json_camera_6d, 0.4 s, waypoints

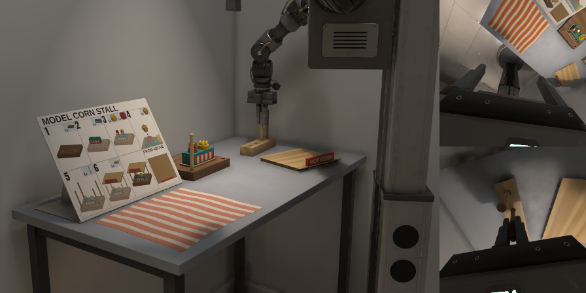R 169 -101 2140, 1 97 24, 83 13 -54, 12. L 34 -337 1285, 0 97 23, 15 -23 96, 110. Base. Camera 519, 0 -97 -23
{"right": {"position": [0.169, -0.101, 2.140], "rotation": [0.559, -0.200, 0.805, 0.829, 0.127, -0.545], "gripper": 0.012}, "left": {"position": [0.034, -0.337, 1.285], "rotation": [-0.989, -0.032, 0.147, 0.151, -0.232, 0.961], "gripper": 0.110}, "base": [0.000, 0.000, 0.000]}

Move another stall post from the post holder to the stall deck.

{"right": {"position": [0.168, -0.112, 2.138], "rotation": [0.559, -0.199, 0.805, 0.829, 0.128, -0.544], "gripper": 0.000}, "left": {"position": [0.034, -0.337, 1.285], "rotation": [-0.989, -0.032, 0.147, 0.151, -0.232, 0.961], "gripper": 0.110}, "base": [0.000, 0.000, 0.000]}
